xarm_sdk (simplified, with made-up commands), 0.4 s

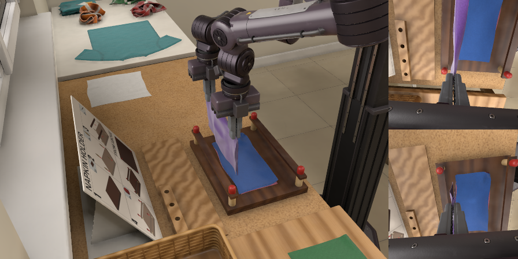R 435 -65 226, 0 2 -100, -100 0 0, 2. L 439 138 229, 0 -1 -100, -100 1 0, 2. Base. Camera 751 871 814, -22 -78 -58, -95 30 -5
right.set_servo_cartesian([434.7, -65.4, 225.8, 180.0, 0.9, -90.0])
right.set_gripper_position(17)
left.set_servo_cartesian([438.7, 138.2, 229.0, -179.8, -0.4, -90.5])
left.set_gripper_position(14)
base.move(0.0, 0.0, 0.0)

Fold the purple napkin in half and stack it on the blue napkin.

right.set_servo_cartesian([434.7, -63.6, 226.1, 180.0, 0.9, -90.0])
right.set_gripper_position(0)
left.set_servo_cartesian([438.6, 140.1, 228.8, -179.8, -0.3, -90.5])
left.set_gripper_position(0)
